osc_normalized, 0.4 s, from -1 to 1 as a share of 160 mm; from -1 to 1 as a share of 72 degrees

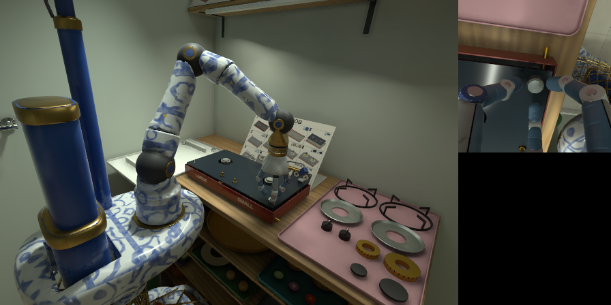R 354 -225 105, 1 -1 -100, -93 37 -1, 37, tips 0 -26 146, 23 13 146, -23 14 146. Base. Camera -230 -584 527, 66 65 -38, 71 -70 4

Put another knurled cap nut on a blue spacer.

[-0.006, 0.001, 0.126, 0.000, 0.000, 0.000, 0.48, 0.000, 0.000, 0.000, 0.000, 0.000, 0.000, 0.000, 0.000, 0.000, 0.000, 0.000, 0.000]
